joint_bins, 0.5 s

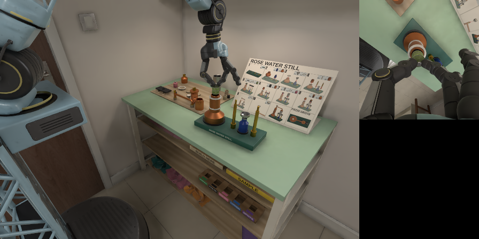R joints 27 34 10 100 -13 42 40, 712 -257 986, 6 -9 -99, 63 -77 10, 7, tips 0 -16 175, 30 95 177, 0 14 178, -30 95 176. Torso joints 520. Base. Camera 16 -708 1285, 60 61 -52, 69 -73 -5

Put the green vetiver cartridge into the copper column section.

127 130 127 129 127 124 129 0 128 128 128 128 128 128 128 128 128 128 128 128 128 128 128 128
